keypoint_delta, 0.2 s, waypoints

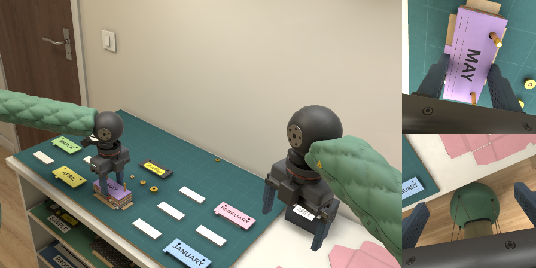R 207 515 543, 0 100 0, 64 0 -77, 110. L -224 749 919, 0 100 0, 62 0 78, 49. Camera 1606, 3 51 86, 100 -6 0

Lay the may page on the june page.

R500500500500500500500500500 L500500500513500516488500484
